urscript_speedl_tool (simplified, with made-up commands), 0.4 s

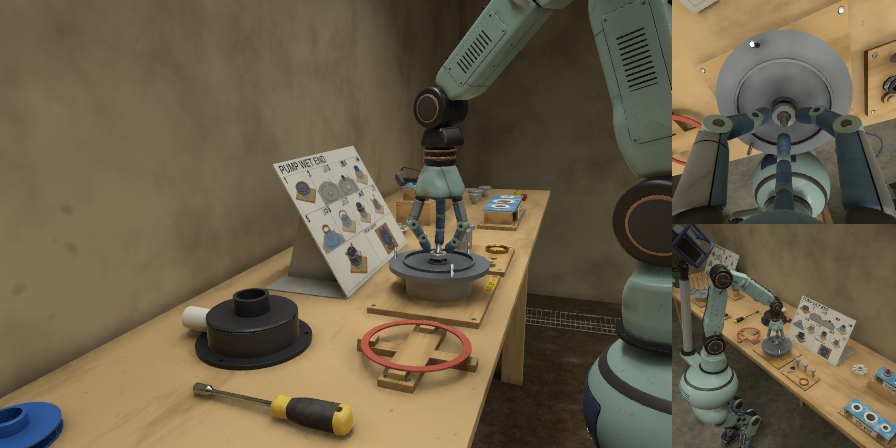R 186 262 932, -1 100 1, 97 1 26, 32, tips 0 -24 146, 20 12 145, -21 12 146. Base. Camera 372, -1 23 97, 100 4 0

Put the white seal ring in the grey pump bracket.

speedl(in_tool([0.000, 0.000, -0.002, 0.00, 0.00, 0.00]), a=5)
rq_move(206)
set_thumb([0.000, 0.006, 0.003])
set_index([-0.005, -0.003, 0.004])
set_middle([0.010, -0.005, 0.003])
set_base([0.000, 0.000, 0.000])
